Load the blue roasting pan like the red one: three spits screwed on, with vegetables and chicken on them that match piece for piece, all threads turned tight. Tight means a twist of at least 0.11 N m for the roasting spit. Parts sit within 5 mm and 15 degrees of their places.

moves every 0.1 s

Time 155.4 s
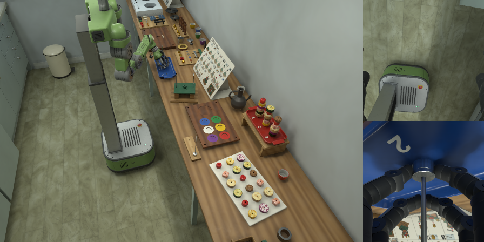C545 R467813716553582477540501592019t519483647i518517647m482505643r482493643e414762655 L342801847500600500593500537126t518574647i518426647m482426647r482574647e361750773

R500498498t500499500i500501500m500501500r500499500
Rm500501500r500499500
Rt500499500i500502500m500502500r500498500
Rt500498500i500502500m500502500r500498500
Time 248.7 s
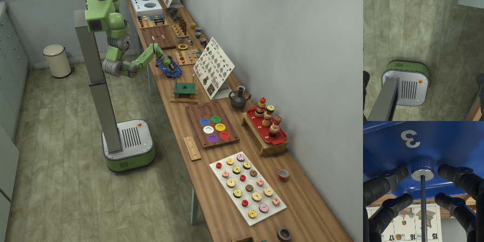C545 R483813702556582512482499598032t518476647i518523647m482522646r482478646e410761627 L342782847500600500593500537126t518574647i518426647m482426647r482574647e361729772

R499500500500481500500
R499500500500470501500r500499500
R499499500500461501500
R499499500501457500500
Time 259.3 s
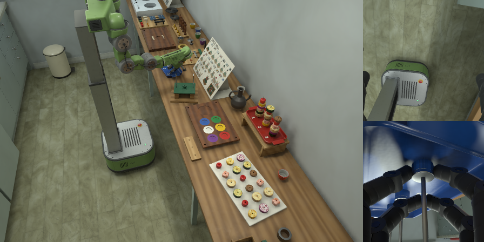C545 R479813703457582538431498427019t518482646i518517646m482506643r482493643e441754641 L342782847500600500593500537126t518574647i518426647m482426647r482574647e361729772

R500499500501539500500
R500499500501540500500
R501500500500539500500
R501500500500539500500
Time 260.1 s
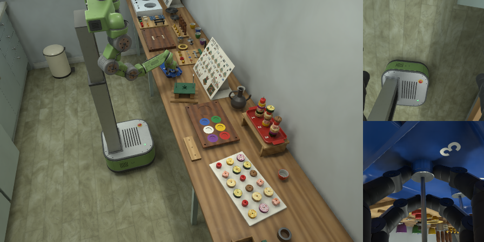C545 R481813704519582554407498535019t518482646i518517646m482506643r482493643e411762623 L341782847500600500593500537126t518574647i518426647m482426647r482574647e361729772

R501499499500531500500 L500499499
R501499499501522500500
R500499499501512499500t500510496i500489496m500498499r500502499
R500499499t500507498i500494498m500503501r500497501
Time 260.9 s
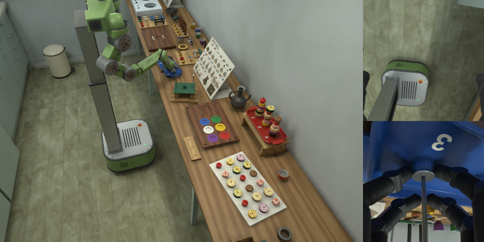C545 R482813704534582546421498562021t518482646i518518647m482510644r482490644e407762620 L342782847500600500593500537126t518574647i518426647m482426647r482574647e361729773

R500500499500519500500
R500500498500530500500
R501499497500537500500
R501499497500534500500t501507498i500493498m500498500r500501500
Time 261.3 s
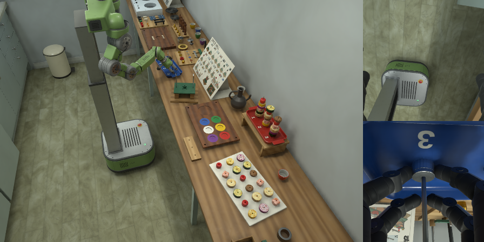C545 R483813703551582526456499590020t518482646i518518646m482510644r482489644e407761622 L341782847500600500593500537126t518574647i518426647m482426647r482574647e361729773

R501499498500525500500i500490497m500497499r500503499
R500499498500514500500t500508497i500488496m500495498r500505498
hold
Rm500498499r500502499
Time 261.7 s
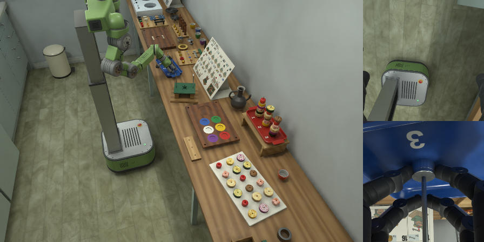C545 R484813702555582517472499596019t518483646i518518646m482507643r482493643e409760625 L342782847500600500593500537126t518574647i518426647m482426647r482574647e361729772

hold
Rt500504498i500493498m500501500r500499500
Rt500501499i500498499
Rt500499500i500501500
Rt500499500i500501500m500501500r500499500
Rt500498500i500501500m500502500r500498500
Rt500498500i500502500m500503500r500497500
Rt500496500i500504500m500507501r500493501
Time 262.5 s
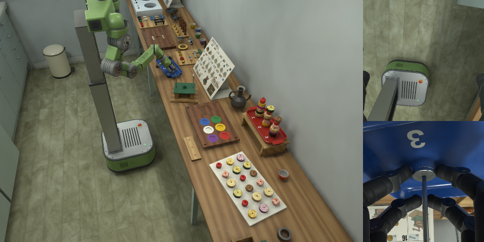C545 R484813702555582517472499596025t518480646i518521647m482509643r482490643e409760625 L342782847500600500593500537126t518574647i518426647m482426647r482574647e361729772

Rm500511502r500490502
Ri500502500m500511503r500490503
Rm500508502r500492502
hold
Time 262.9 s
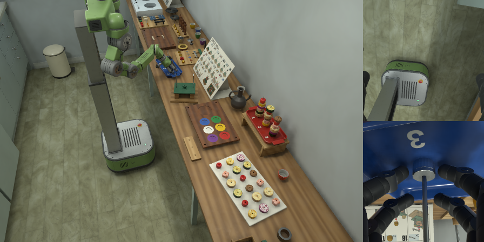C545 R484813702555582517472499596031t518477646i518524647m482520645r482480645e409760625 L342782847500600500593500537126t518574647i518426647m482426647r482574647e361729773

R500499500500493500500m500503501
R499499500500484500500r500499501
R499500499500474500500t500500501
R499500499500468500500
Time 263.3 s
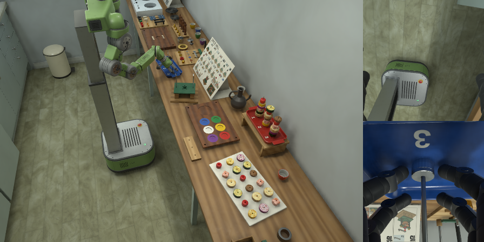C545 R483813703549582528452499588031t518477646i518524647m482523647r482477647e408761622 L342782847500600500593500537126t518574647i518426647m482426647r482574647e361729772

R499499500501472500500
R499499500501479500500t500503500i500497500m500497500r500503500
R500499500500489500500t500506500i500491500m500492500r500506500
R500500500500496500500t500506500i500489500m500490500
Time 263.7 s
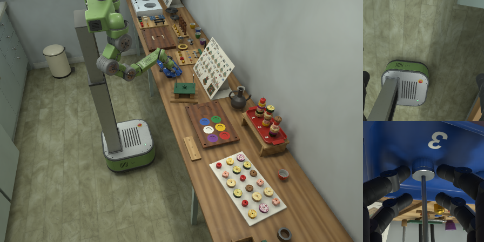C545 R483813703538582543427498569028t518479647i518522647m482522647r482478647e407761620 L342782847500600500593500537126t518574647i518426647m482426647r482574647e361729773

Rt500506500i500495500m500495500r500506500
Rt500501500i500500499m500496500r500506500
Rt500505498i500493497m500496498r500504498
Rt500509496i500486495m500490496r500508496
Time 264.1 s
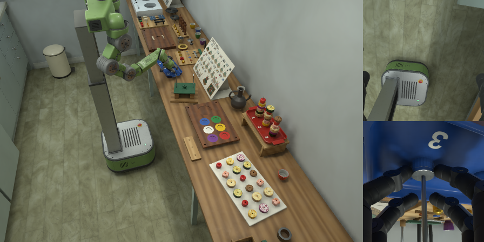C545 R483813704538582543426498568022t518481648i518519647m482514647r482486647e407761620 L342782847500600500593500537126t518574647i518426647m482426647r482574647e361729773

Rt500513495i500480493m500486494r500513494
Rt500513495m500488495
Rm500493497
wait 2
Rt500521490i500469484m500482490r500518490
Rt500532481i500455470m500469477r500532477
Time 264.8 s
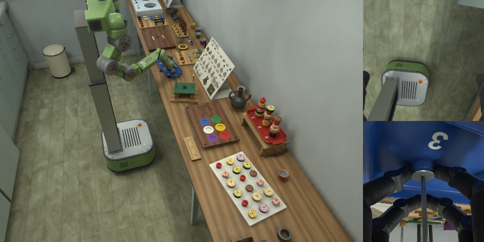C545 R483813704538582543426498568018t518483647i518517647m482505643r482494643e407761620 L342782847500600500593500537126t518574647i518426647m482426647r482574647e361729773

R500499499500504500500t500536477i500451464m500465471r500536472
R500498498500511500500t501537477m500464471
R500498498500517500500t501536478i500451464m500465472
R500498498500519500500
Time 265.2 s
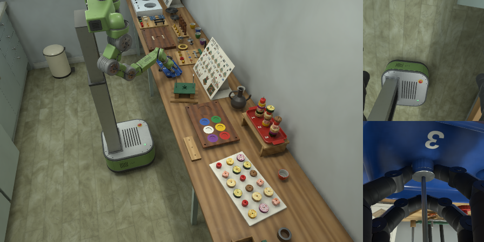C545 R483813703543582537437498578017t518484646i518516646m482504642r482494642e407761621 L342782847500600500593500537126t518574647i518426647m482426647r482574647e361729773

R499498498500520500500
R499499498500520500500
R500499498500520500500
R499498498500520500500
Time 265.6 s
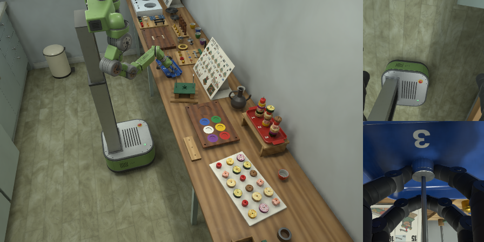C545 R483813703553582523462499592017t518484646i518516646m482504642r482494642e408760624 L342782847500600500593500537126t518574647i518426647m482426647r482574647e361729773

R499498498500520500500
R500498498501518500500
R499498498501513500500
hold
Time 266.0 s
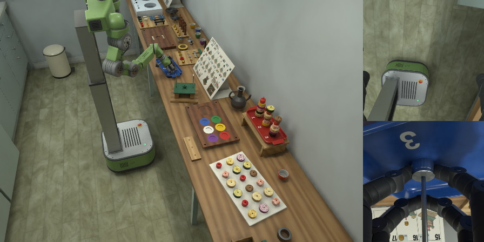C545 R484813702557582509486499599017t519484646i518516646m482504642r482494642e411760628 L342782847500600500593500537126t518574647i518426647m482426647r482574647e361729772

R499498499500502501500
hold
hold
Rt500520491i500471486m500480488r500520488
Rt499500500i500499500m500499500r500501500
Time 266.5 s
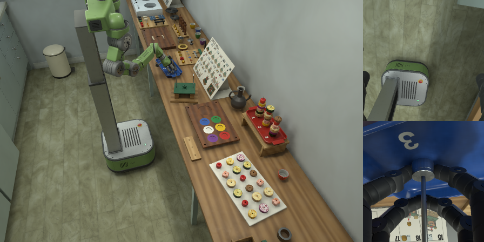C545 R484813702557582508488499599017t519483646i518516647m482504642r482494642e411760629 L342782847500600500593500537126t518574647i518426647m482426647r482574647e361729772

Rt500499500i500501500m500501500r500499500
Rt500499500i500501500m500501500r500499500
Rt500499499i500501499m500501499r500499499
Rt500499499i500501499m500501499r500499499
Rt500495500i500505500m500511502r500490502
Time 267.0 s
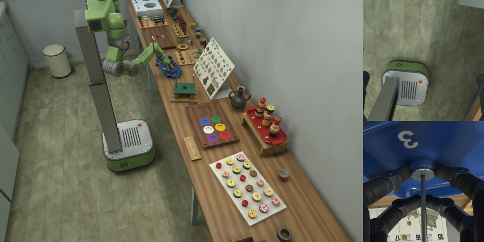C545 R484813702557582508488499599024t518480646i518519647m482507642r482491642e411760629 L342782847500600500593500537126t518574647i518426647m482426647r482574647e361729772

Rt500494500i500505500m500514503r500488503
Rt500496500i500503500m500513503r500489503
Rt500501500m500508502r500493502
hold
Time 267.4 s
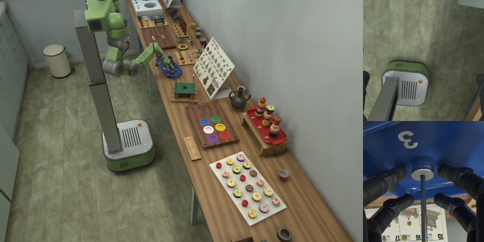C545 R484813702556582508488499599033t518475646i518523647m482521645r482479646e411760629 L342782847500600500593500537126t518574647i518426647m482426647r482574647e361729772

Rm500502501r500497501
Rm500502501
hold
hold
R500500499500493500500
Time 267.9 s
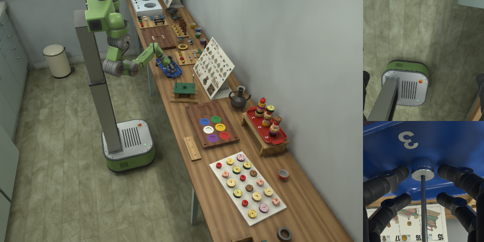C545 R484813702556582509487499599031t518477646i518523647m482523647r482477647e411760629 L342782847500600500593500537126t518574647i518426647m482426647r482574647e361729772

R500500499500486500500
R500500499501484499500
R499500499501485499500
R499500499500490500500
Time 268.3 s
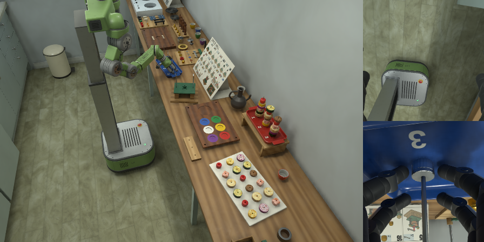C545 R483813702553582521465498594031t518477646i518523647m482523647r482477647e409760624 L342782847500600500593500537126t518574647i518426647m482426647r482574647e361729772

Rt500499500
hold
Rt500502500i500497500m500497500r500503500
Rt500508500i500492500m500491500r500508500
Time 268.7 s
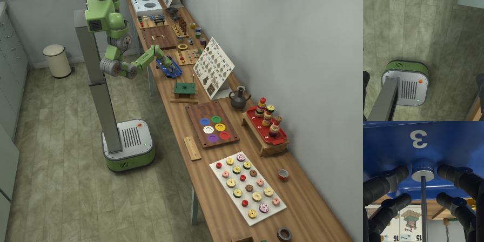C545 R483813703553582522464499593029t518478646i518522647m482522647r482478647e408760624 L342782847500600500593500537126t518574647i518426647m482426647r482574647e361729773

Rt500502500i500498499m500498499r500502499
Rt500505499i500492498m500492498r500508498
Rt500507497i500488496m500489496r500511496
Rt500505498i500491497m500492498r500508498
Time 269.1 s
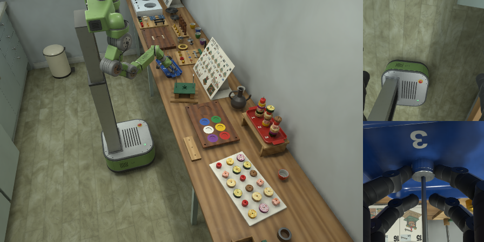C545 R483813703553582522464499593020t518482646i518518646m482511644r482488644e408760624 L342782847500600500593500537126t518574647i518426647m482426647r482574647e361729772

Rt500504499i500493498m500497499r500503499
hold
Rr500499501
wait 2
Rt500508497i500486495m500495498r500506497
Rt500514494i500478491m500487494r500514493
Rt500516493i500475489m500485492r500516492
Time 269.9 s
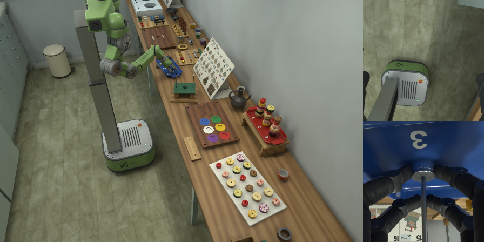C545 R483813703553582522464499593019t518482646i518517646m482506642r482494642e408760624 L342782847500600500593500537126t518574647i518426647m482426647r482574647e361729772

Rt500517493i500475489m500487494r500513494
R500499498501503500500
R500499498501508500500i500475489
R500499498500512500500
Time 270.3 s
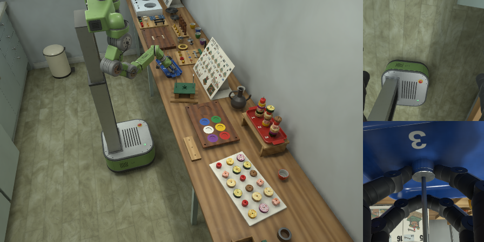C545 R483813702554582519469498595018t518483646i518517646m482506642r482494642e409760625 L342782847500600500593500537126t518574647i518426647m482426647r482574647e361729772

R500499498500513500500t500518493i500472487m500485493r500514493
R500499499500510500500t500516493i500474488m500488494r500512494
Rt500518493i500472487m500485493r500515493
Rt501518492m500485492
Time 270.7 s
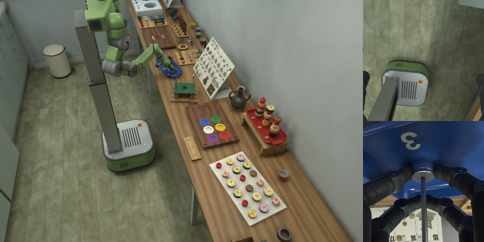C545 R484813702556582511482499598018t518483646i518517646m482505642r482494642e410760628 L342782847500600500593500537126t518574647i518426647m482426647r482574647e361729772

Rt501522490i500468483m500481489r500519489
Rt501525487i500463479m500476485r500524485
Rt500528485i500459475m500472481r500527481
R499499499500501500500t500533481i500454468m500467475r500533475
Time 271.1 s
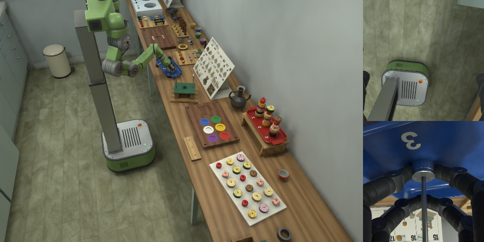C545 R484813702556582511482499598017t518484646i518517646m482505642r482495642e410760628 L342782847500600500593500537126t518574647i518426647m482426647r482574647e361729772

R499499498500506500500t500534479i500452465m500466473r500534473
R500499498501511500500t500532481i500455469m500468476r500532477
R500499498501512500500t501526486i500462477m500475483r500525484
R499499498500511500500t501522490i500466482m500479488r500520488
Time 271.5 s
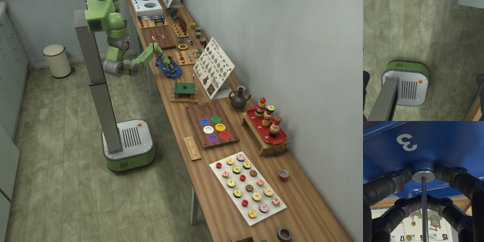C545 R484813702558582504495498600017t518484645i518517646m482505642r482495642e411760630 L342782847500600500593500537126t518574647i518426647m482426647r482574647e361729772

R499499499500507500500t501526487i500461477m500475484r500525484
Rt500529484i500457473m500471480r500529480
Rt500532481i500454468m500467475r500532476
Rt500534480i500453466m500466473r500534474
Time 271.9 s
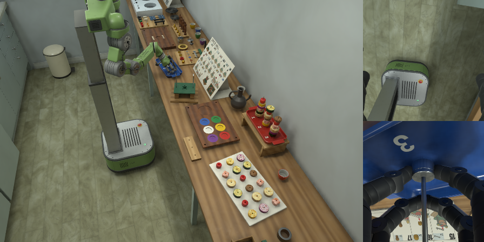C545 R484813701558582501501499600017t518484646i518516646m482504642r482495642e412759632 L342782847500600500593500537126t518574647i518426647m482426647r482574647e361729772

R500499499500502501500t501532482i500455469m500468476r500531477
R500499498500506501500t501526486i500461477m500475483r500525484
R499499498501511500500t501520491i499469484m500483490r500517490
R499499498500513500500t500521490i499468483m500482489r500518489
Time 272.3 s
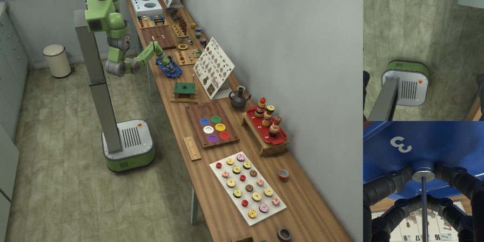C545 R484813701557582494512499599018t518484646i518517646m482505642r482495642e413759635 L342782847500600500593500537126t518574647i518426647m482426647r482574647e361729772

R499499498500512500500t500524488i499463479m500477485r500523486
Rt500528485i499459475m500473481r500527482
Rt501531482i499456470m500469477r500531477
Rt501528485i499459475m500473482r500527482
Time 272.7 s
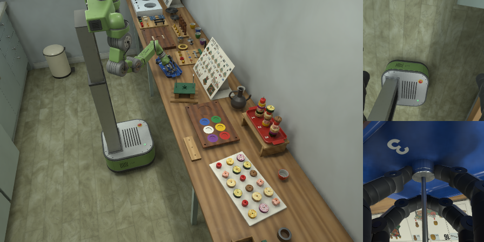C545 R484813701557582490520499598017t518484646i518517646m482505642r482495642e414758638 L342782847500600500593500537126t518574647i518426647m482426647r482574647e361729772

Rt501524488i499463479m500477486r500523486
R499499499500501500500t500520491i499469485m500481489r500519489
Rt500507498i500489497m500493497r500507497
Rt500499500i500500501m500500499r500500501
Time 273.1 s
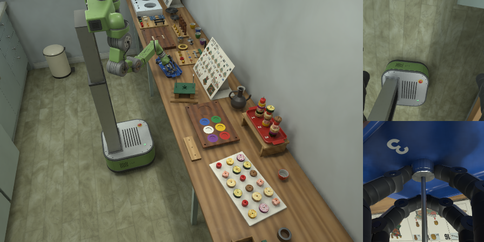C545 R483813701557582489521499598019t518483646i518517646m482506643r482494642e414758638 L342782847500600500593500537126t518574647i518426647m482426647r482574647e361729772

Ri500501500m500501500r500499500
Rt500499499i500501499m500501499r500499499
Rt500499499i500502499m500501499r500498499
Rt500496500i500504500m500507501r500493501
Rt500494500i500505500m500512503r500489503
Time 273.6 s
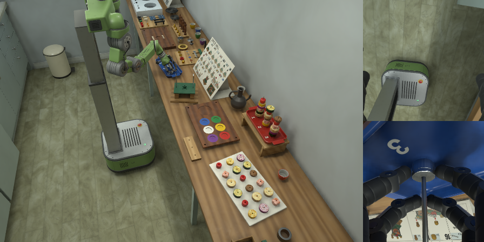C545 R483813701557582489521499598027t518479646i518521646m482511643r482489643e414758638 L342782847500600500593500537126t518574647i518426647m482426647r482574647e361729772

R500499499t500496500i500505500m500512503r500488503
Rt500498501m500509503r500491503
Rt500501501i500500501m500506502r500494502
Ri500499500
hold
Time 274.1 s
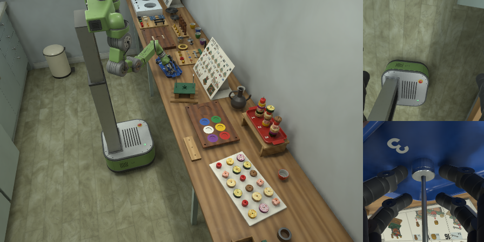C545 R483813701556582489521499598032t518476647i518524646m482523647r482477647e415758638 L342782847500600500593500537126t518574647i518426647m482426647r482574647e361729772

Ri500499500r500499500
hold
R500500499501499500500
R500500499501492500500
R500500499500484500500
R499500499500475500500
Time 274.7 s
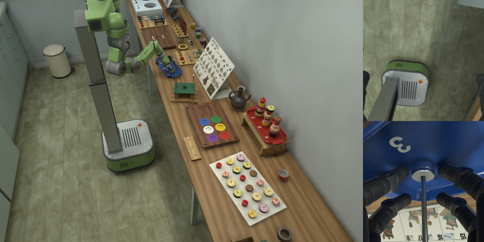C545 R483813701557582494513498599031t518477647i518524647m482523647r482477647e413759634 L342782847500600500593500537126t518574647i518426647m482426647r482574647e361729772

R500500500500468500500
R500500500500471500500
R500500500501479500500t500503500i500497500m500497500r500503500
R500499500501489499500t500508500i500492500m500492500r500508500
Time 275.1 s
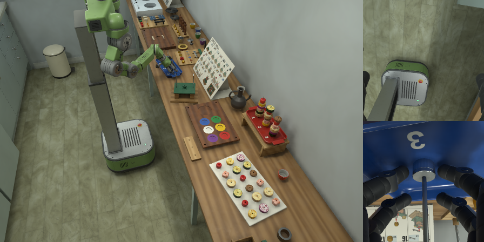C545 R483813702554582517472499596031t518477647i518523647m482523647r482477647e409760625 L341781847500600500593500537126t518574647i518426647m482426647r482574647e361729772

Rt500502500i500498500m500498500r500502500
R500500500t500505499i500492498m500492498r500508498
R500500499500500500500t500508497i500488496m500489496r500511496
Rt500510496i500486495m500487495r500513495
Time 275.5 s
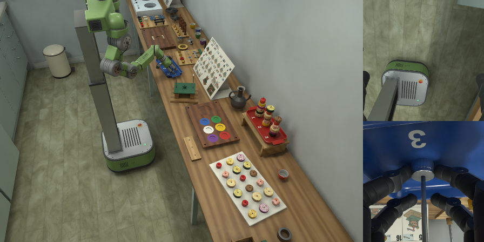C545 R483813703554582520467499594021t518482647i518518646m482513645r482487645e409760624 L342782847500600500593500537126t518574647i518426647m482426647r482574647e361729773

Rt500505498i500493498m500497499r500503499
Rt500503499i500494498m500503501r500497501
Rm500505502r500495502
hold
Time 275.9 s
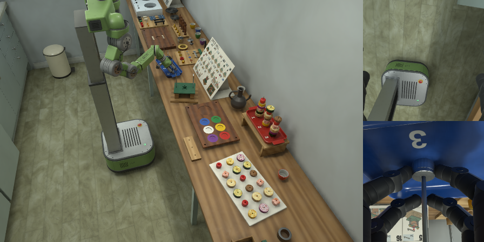C545 R483813702554582520467499594021t518482646i518518646m482511644r482489644e409760624 L342782847500600500593500537126t518574647i518426647m482426647r482574647e361729772

hold
Rt500508497i500488496m500494498r500506498
Rt500514494i500479491m500486493r500514493
Rt500516493i500476489m500484492r500516492
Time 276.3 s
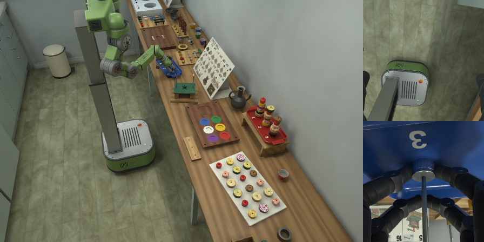C545 R483813702554582520467499594019t518483646i518518646m482506642r482494642e409760624 L342782847500600500593500537126t518574647i518426647m482426647r482574647e361729772

Rt500518493i500474489m500486494r500514494
R499499499500503500500
R499499499500508500500i500474488
R500499499500512500500
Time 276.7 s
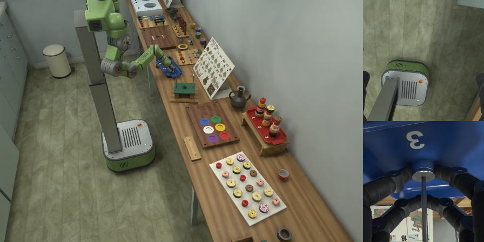C545 R484813702555582516474499597018t518483646i518517646m482505642r482495642e409760625 L342782847500600500593500537126t518574647i518426647m482426647r482574647e361729772

R500499499500513501500t501519492i500473487m500485492r500515492
R499499499500510500500t501523489i500468483m500481488r500519488
Rt501526486i500464479m500477485r500523485
Rt500529484i500460475m500473481r500527481
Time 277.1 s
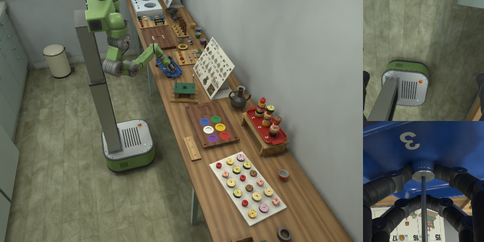C545 R484813702557582509485499599018t518484646i518517646m482505642r482495642e411760628 L342782847500600500593500537126t518574647i518426647m482426647r482574647e361729772

Rt500532481i500456471m500469478r500531478
R499499499t500535479i500453466m500466474r500534474
R499499499501503501500t500533481i500455470m500469477r500531477
R499499499501508501500t500527485i500462477m500475484r500524484
R499499499500512500500t501521491i500470485m500483491r500517491
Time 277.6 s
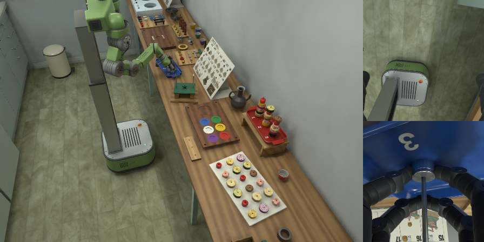C545 R484813702557582507490498600017t517484646i518516646m482505642r482495642e411760630 L342782847500600500593500537126t518574647i518426647m482426647r482574647e361729773

R499499498500513500500t501522490i500469484m500482490r500518490
R499499498500510500500t501526487i500464480m500477486r500523486
Rt501529484i500460476m500473482r500527482
Rt501532481i500456471m500469478r500531478
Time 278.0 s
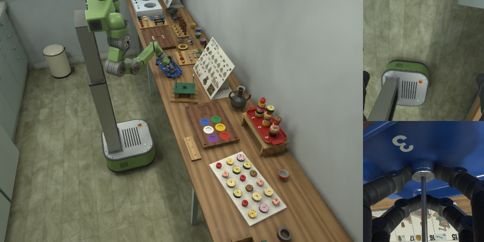C545 R484813701557582499504499600017t518484646i518517646m482505642r482495642e413759633 L342782847500600500593500537126t518574647i518426647m482426647r482574647e361729772

Rt501535478i500453466m500466473r500534473
R499499499
R499499499501503500500
R499499499501509500500t500534479r500533474
